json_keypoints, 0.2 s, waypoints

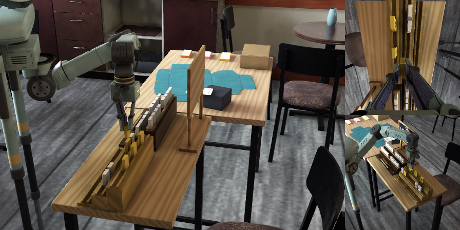R 526 -388 188, 0 -1 -100, -91 40 -1, 11. Base. Camera 438 -1716 852, 16 89 -43, 98 -18 0
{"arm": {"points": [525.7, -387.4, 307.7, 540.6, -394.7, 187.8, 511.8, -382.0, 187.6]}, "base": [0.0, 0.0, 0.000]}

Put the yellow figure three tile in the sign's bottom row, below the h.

{"arm": {"points": [539.6, -336.0, 296.7, 552.6, -342.0, 176.7, 526.3, -330.3, 176.7]}}
